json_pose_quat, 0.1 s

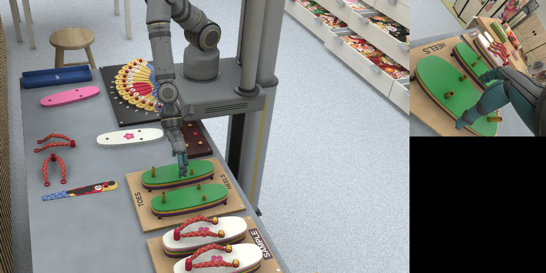R 252 391 58, 4 -1 -100, -2 100 -1, 81, tips 13 -11 103, 18 89 104, 3 89 106. Base. Camera 558 1450 984, -28 -75 -60, -95 31 5
{"arm": {"position": [0.252, 0.391, 0.058], "rotation": [0.020, -0.010, 1.000, -0.004], "gripper": 0.081, "thumb": [0.013, -0.011, 0.103], "index": [0.018, 0.089, 0.104], "middle": [0.003, 0.089, 0.106]}, "base": [0.000, 0.000, 0.000]}

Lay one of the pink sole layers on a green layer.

{"arm": {"position": [0.252, 0.392, 0.111], "rotation": [0.022, -0.010, 1.000, -0.005], "thumb": [0.013, -0.010, 0.103], "index": [0.018, 0.090, 0.104]}}
